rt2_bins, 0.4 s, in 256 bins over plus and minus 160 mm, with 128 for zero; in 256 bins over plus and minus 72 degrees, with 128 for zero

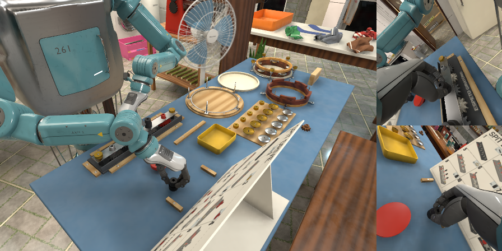R 581 -38 31, 0 0 -100, 87 50 0, 15, tips 15 32 124, 25 62 125, 7 62 125. L 344 8 70, 1 -3 -100, -29 96 -3, 14, tips 16 -32 124, 24 -62 124, 6 -60 124. Base. Camera 883 -347 560, -50 62 -60, 77 63 1

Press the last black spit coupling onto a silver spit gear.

0 128 128 128 128 128 128 254 128 128 128 128 128 128 128 128 128 128 128 121 128 128 128 254 128 127 127 128 128 128 128 129 128 128 128 128
